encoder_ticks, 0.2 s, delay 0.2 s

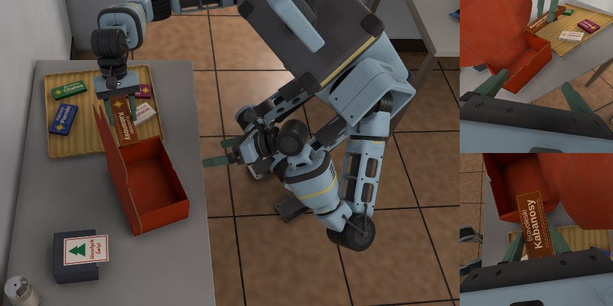R joints 122 25 -64 77 -90 85 -30, 664 -75 126, 9 46 -88, 98 -19 0, 50. L joints 75 43 -21 144 -127 83 -6, 503 151 151, 64 -52 -57, -77 -48 -42, 110. Torso joints 157. Base. Camera 958 743 1221, -37 -44 -82, -85 51 11
3434,2331,1323,2924,1021,3012,1709,50,2903,2537,1807,3689,607,2997,1981,110,157,0,0,2048

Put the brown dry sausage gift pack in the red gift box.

3470,2164,1299,2780,1006,3000,1688,46,2903,2537,1807,3690,607,2996,1981,110,157,0,0,2048
